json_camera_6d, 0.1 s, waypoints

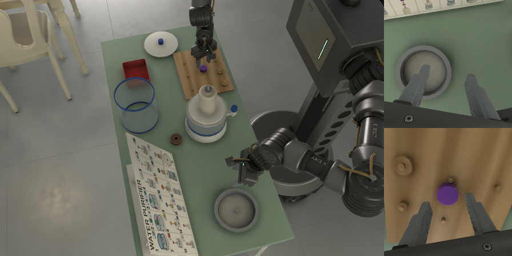R 53 -301 1657, 0 49 87, -80 52 -30, 48. L 146 162 1211, -35 42 84, 14 -86 49, 50. Camera 2077, 0 -49 -87
{"right": {"position": [0.053, -0.301, 1.657], "rotation": [0.598, 0.697, -0.395, -0.802, 0.519, -0.297], "gripper": 0.048}, "left": {"position": [0.146, 0.162, 1.211], "rotation": [-0.928, -0.287, -0.239, 0.142, -0.862, 0.486], "gripper": 0.050}}

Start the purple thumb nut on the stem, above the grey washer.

{"right": {"position": [0.053, -0.285, 1.682], "rotation": [0.597, 0.698, -0.395, -0.802, 0.518, -0.297], "gripper": 0.048}, "left": {"position": [0.146, 0.162, 1.211], "rotation": [-0.930, -0.287, -0.229, 0.148, -0.863, 0.482], "gripper": 0.050}}
